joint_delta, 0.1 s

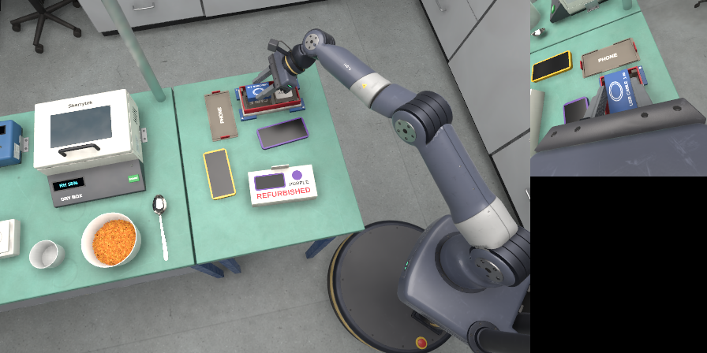R joints 19 74 25 -133 -66 -78, 810 -95 76, 51 53 -67, 72 -70 -1, 45. Torso joints 519. Base. Camera 454 383 977, 19 -27 -94, -83 -56 -1

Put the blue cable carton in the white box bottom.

R501517497501511487498 B500500500
